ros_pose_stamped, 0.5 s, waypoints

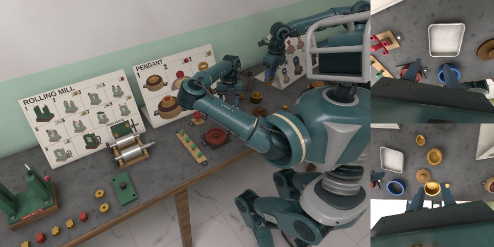R 373 -76 179, 0 0 -100, 25 -97 0, 39. L 394 139 83, -14 9 -99, -50 -87 -1, 56. Base. Camera -256 700 748, 66 -34 -67, -50 -87 -6
right_pose: {position: {x: 0.3727, y: -0.0757, z: 0.1786}, orientation: {x: 0.992, y: 0.125, z: 0.002, w: 0.000}}
right_gripper: {position: 0.0393}
left_pose: {position: {x: 0.3942, y: 0.1391, z: 0.0826}, orientation: {x: -0.962, y: 0.258, z: 0.082, w: 0.025}}
left_gripper: {position: 0.0562}
base: {forward: 0.0000, left: 0.0000, turn_left: 0.000}

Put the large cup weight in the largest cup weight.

right_pose: {position: {x: 0.4236, y: -0.0897, z: 0.0994}, orientation: {x: 0.992, y: 0.125, z: 0.003, w: 0.000}}
right_gripper: {position: 0.0293}
left_pose: {position: {x: 0.3826, y: 0.1995, z: 0.0849}, orientation: {x: -0.962, y: 0.257, z: 0.084, w: 0.027}}
base: {forward: 0.0000, left: 0.0003, turn_left: 0.000}
